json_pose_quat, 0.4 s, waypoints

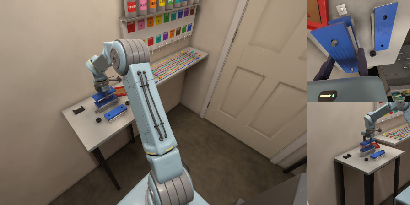R 625 -100 100, -1 0 -100, -100 0 1, 57. Base. Camera -1 127 635, 52 -50 -69, -70 -72 0
{"arm": {"position": [0.625, -0.100, 0.100], "rotation": [0.004, 0.707, -0.707, -0.002], "gripper": 0.057}, "base": [0.000, 0.000, 0.000]}

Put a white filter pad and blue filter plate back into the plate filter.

{"arm": {"position": [0.625, -0.101, 0.068], "rotation": [0.003, 0.707, -0.707, -0.002], "gripper": 0.053}}
